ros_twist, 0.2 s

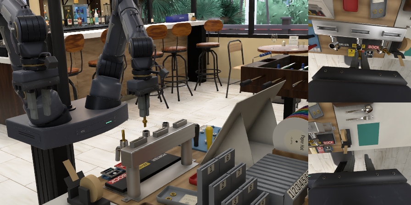R 430 -412 311, 0 0 -100, 0 -100 0, 30. L 476 -44 225, 0 0 -100, 0 -100 0, 8. Base. Camera 1292 -951 579, -63 74 -25, 77 64 -4

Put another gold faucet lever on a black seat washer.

right_twist: {linear: {x: 0.000, y: 0.000, z: 0.000}, angular: {x: 0.00, y: 0.00, z: 0.00}}
right_gripper: {position: 0.030}
left_twist: {linear: {x: -0.002, y: 0.010, z: 0.001}, angular: {x: 0.00, y: 0.00, z: 0.00}}
left_gripper: {position: 0.000}
cmd_vel: {linear: {x: 0.000, y: 0.000}, angular: {z: 0.00}}
